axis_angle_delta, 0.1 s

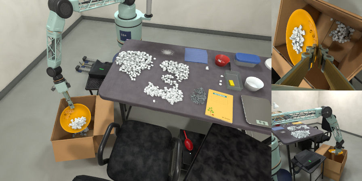R 950 -267 439, 35 33 -88, -66 -57 -48, 5. Base. Camera 1520 497 1561, -61 -18 -77, -26 97 -2

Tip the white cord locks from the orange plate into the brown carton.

position: 0.7 0.3 -4.3; rotation: -0.77 0.64 0.00 3.4; gripper: 0.0
